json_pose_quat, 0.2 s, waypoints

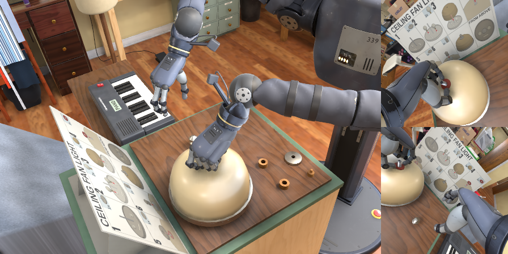R 540 -323 185, 0 0 -100, 100 0 0, 70, tips 15 4 124, 24 89 126, 6 89 125, -10 40 66, -21 39 59. L 617 -131 137, -11 -7 -99, -96 26 9, 16, tips 18 -24 108, 17 -66 108, 6 -45 63, -10 -43 56, -22 -42 51. Camera 1018 266 778, -49 -55 -67, -68 73 -9
{"right": {"position": [0.540, -0.323, 0.185], "rotation": [0.002, -0.708, -0.706, -0.001], "gripper": 0.070, "thumb": [0.015, 0.004, 0.124], "index": [0.024, 0.089, 0.126], "middle": [0.006, 0.089, 0.125], "ring": [-0.010, 0.040, 0.066], "little": [-0.021, 0.039, 0.059]}, "left": {"position": [0.617, -0.131, 0.137], "rotation": [0.067, 0.608, -0.791, -0.004], "gripper": 0.016, "thumb": [0.018, -0.024, 0.108], "index": [0.017, -0.066, 0.108], "middle": [0.006, -0.045, 0.063], "ring": [-0.010, -0.043, 0.056], "little": [-0.022, -0.042, 0.051]}}

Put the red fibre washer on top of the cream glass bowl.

{"right": {"middle": [0.006, 0.090, 0.125], "ring": [-0.010, 0.041, 0.066], "little": [-0.021, 0.040, 0.059]}, "left": {"position": [0.617, -0.130, 0.147], "gripper": 0.024, "thumb": [0.017, -0.018, 0.108], "index": [0.016, -0.075, 0.108], "middle": [0.006, -0.044, 0.068], "ring": [-0.010, -0.042, 0.058], "little": [-0.022, -0.040, 0.054]}}
